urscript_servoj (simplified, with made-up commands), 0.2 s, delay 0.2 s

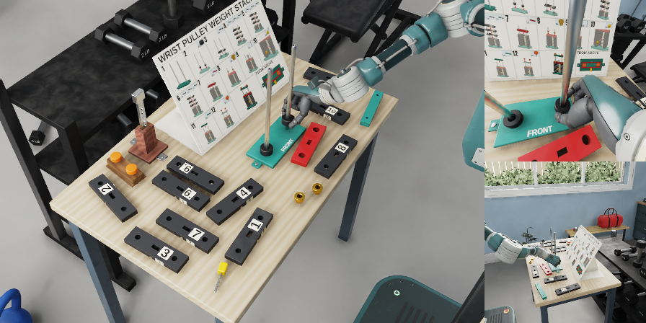R joints 57 45 -95 99 8 -51 130, 574 -104 50, 25 44 -86, 87 -50 0, 18, tips 17 22 125, 15 67 125, 7 45 63, -10 43 56, -22 42 51. Torso joints 729. Base. Camera 54 882 1108, 38 -55 -75, -82 -57 0
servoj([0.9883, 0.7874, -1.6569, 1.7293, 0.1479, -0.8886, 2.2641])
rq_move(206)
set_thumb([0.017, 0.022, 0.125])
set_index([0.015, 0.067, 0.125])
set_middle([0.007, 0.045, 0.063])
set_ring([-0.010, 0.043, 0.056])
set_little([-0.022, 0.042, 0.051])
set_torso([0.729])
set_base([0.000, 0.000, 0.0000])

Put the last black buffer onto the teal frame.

servoj([0.9579, 0.7569, -1.6739, 1.6643, 0.0972, -0.8539, 2.3071])
rq_move(246)
set_thumb([0.018, 0.039, 0.121])
set_index([0.018, 0.049, 0.120])
set_little([-0.021, 0.041, 0.051])
set_base([0.000, 0.000, -0.0002])
